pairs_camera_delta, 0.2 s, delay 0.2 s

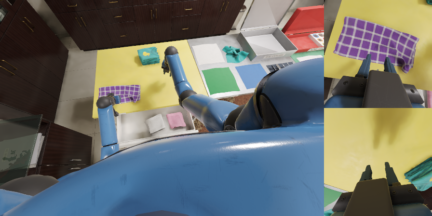R 45 -268 925, -4 26 97, -93 -36 6, 40. L -324 -67 849, -10 -19 98, 99 -16 7, 40. Base. Camera 1637, 0 -42 -91

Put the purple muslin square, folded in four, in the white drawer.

R: position x=+1 y=+0 z=+0 | L: position x=+35 y=-19 z=+8 rotation rx=+0.0 ry=+1.9 rz=+3.7 | base forward=+1 left=+0 turn_left=+3.7
